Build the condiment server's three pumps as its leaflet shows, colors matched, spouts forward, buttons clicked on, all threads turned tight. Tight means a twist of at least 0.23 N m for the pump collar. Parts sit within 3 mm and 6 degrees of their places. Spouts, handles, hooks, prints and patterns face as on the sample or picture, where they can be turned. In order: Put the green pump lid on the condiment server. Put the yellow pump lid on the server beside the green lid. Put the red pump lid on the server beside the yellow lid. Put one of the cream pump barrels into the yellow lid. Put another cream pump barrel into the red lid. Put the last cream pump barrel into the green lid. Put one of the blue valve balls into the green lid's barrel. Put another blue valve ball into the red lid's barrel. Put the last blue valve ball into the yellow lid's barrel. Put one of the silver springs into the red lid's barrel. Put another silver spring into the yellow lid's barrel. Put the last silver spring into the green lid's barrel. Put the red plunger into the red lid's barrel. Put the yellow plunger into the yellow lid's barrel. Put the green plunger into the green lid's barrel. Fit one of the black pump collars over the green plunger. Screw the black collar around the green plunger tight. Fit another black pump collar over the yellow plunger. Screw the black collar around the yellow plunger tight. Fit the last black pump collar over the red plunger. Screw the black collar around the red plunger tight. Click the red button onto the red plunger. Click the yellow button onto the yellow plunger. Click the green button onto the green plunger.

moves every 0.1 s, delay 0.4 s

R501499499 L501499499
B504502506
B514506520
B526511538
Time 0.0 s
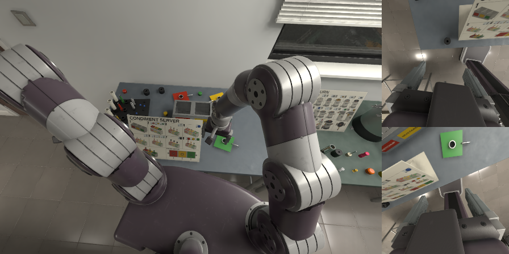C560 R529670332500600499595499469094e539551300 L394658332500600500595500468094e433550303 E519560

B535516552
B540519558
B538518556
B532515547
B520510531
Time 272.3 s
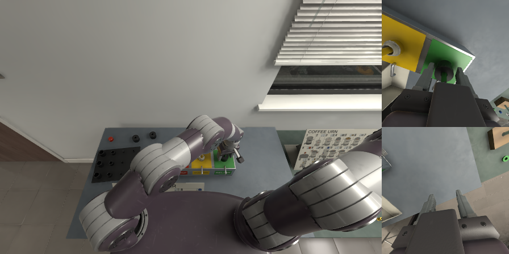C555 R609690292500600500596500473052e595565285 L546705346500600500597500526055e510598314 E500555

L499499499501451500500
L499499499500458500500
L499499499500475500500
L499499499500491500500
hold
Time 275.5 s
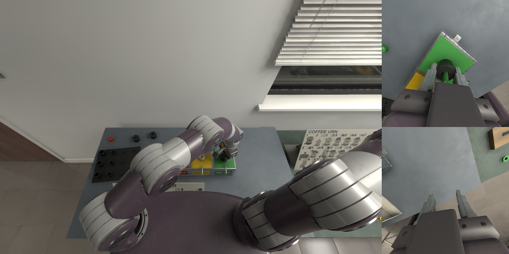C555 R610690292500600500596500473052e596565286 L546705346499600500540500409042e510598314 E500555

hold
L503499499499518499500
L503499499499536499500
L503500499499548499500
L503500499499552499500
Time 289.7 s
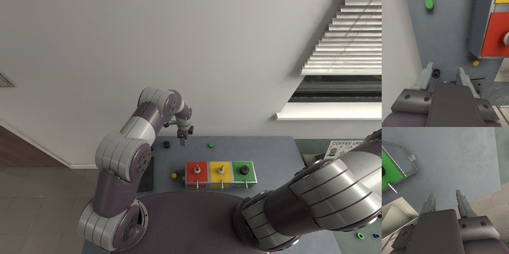C555 R609690292500600500596500473052e595565285 L490698369500600499482499402060e477584329 E500555

L464529514501487500500
L470526511501489500500
L480520507501493500500
L489513504501496500500
L496506501
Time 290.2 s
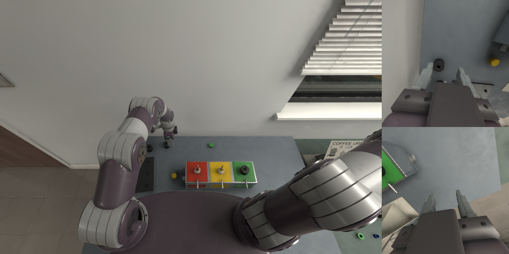C555 R610690292500600500596500473052e596565285 L471714377500600499506499400060e464600337 E500555

hold
hold
L499504500
L498511500501500501500
L498518500
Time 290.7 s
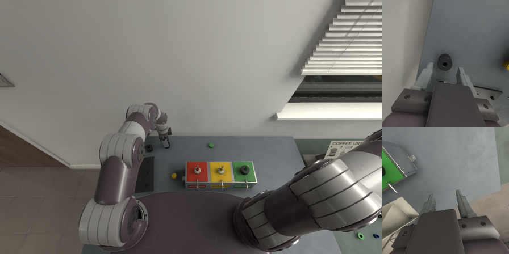C555 R610690292500600500596500473052e596565285 L462723380501600499518499402060e458611338 E500555

L499522500
L499520499
L499514499
L499506499
hold
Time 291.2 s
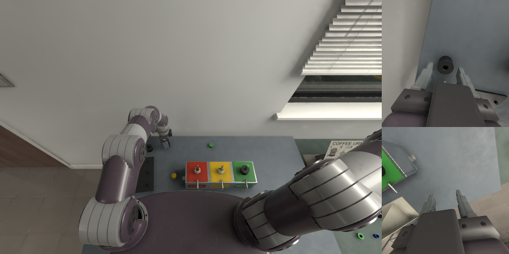C555 R610690292500600500596500473052e596565285 L461728381499600500518500402060e458615338 E500555

hold
L499499499500500500478
hold
hold
hold
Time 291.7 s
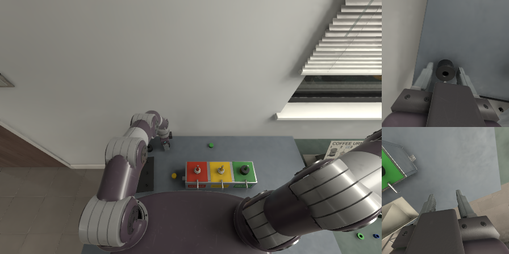C555 R610690292500600500596500473052e596565285 L461735381499600500518501402060e458622338 E500555

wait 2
L500494499
L501487498
L509479493500496499500
L518475487500492499500
L528472480499488500500
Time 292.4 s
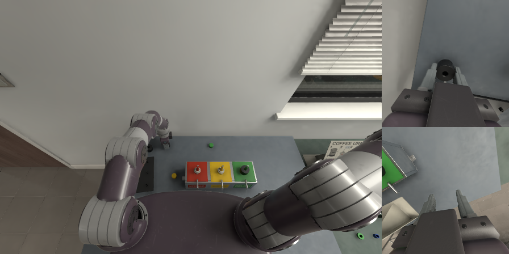C555 R610690292500600500596500473052e596565285 L461734381499600500518500402042e458622338 E500555

L535471475499485500500
L538472473499483500500
L539473472499482500500
L540473472499482500500
L539474473499483499500
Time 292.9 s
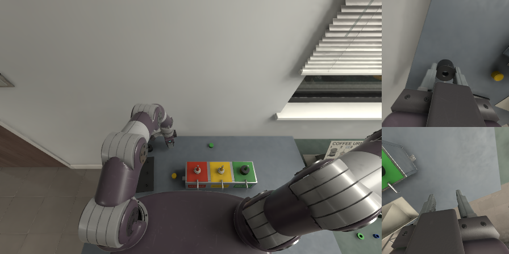C555 R610690292500600500596500473052e596565285 L471723375500600501531501405042e463609337 E500555

L539474473500483499500
L539474472500483500500
L539473472499483500500
L540473473499483499500
L540474473499482499500
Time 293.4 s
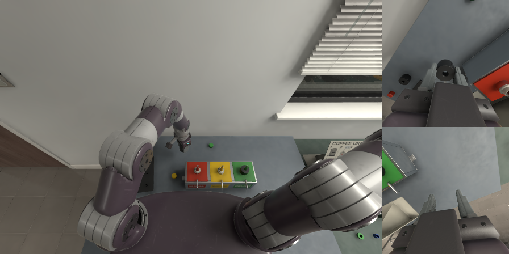C555 R610691292500600500596500473052e596565285 L492708361499600501559501420042e478592330 E500555

L539474473499482499500
L539474472499483500500
L539474473500483500500
L536478475500484500500
L531483478499486499500
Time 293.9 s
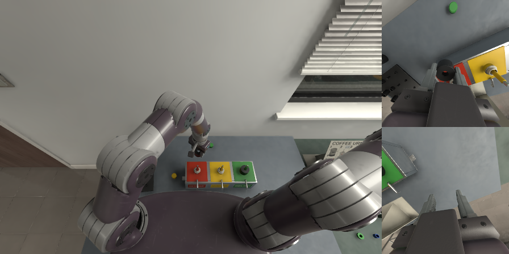C555 R609691292500600500596500473052e595565285 L513695347499600501582501442042e491579318 E500555

L522491484499490499500
L513498490500494499500
L506501495500497500500
hold
hold
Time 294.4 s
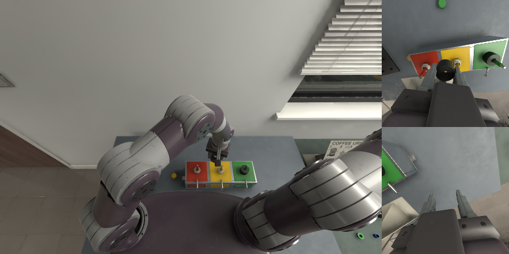C555 R609691292500600500596500473052e595565286 L532684335499600500594501467042e500571307 E500555

hold
L502499496
L506499492
L511501488
L513503485500500499500
L509509489
